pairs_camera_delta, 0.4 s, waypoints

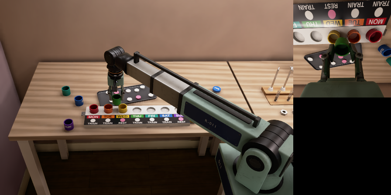R -143 -3 1390, -4 77 64, -100 1 -7, 41. Base. Camera 1842, 3 -77 -64

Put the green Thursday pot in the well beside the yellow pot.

position x=+94 y=+16 z=+10 rotation rx=+0.0 ry=+0.2 rz=-0.2 grip=-8 | base forward=+0 left=+0 turn_left=+0.0
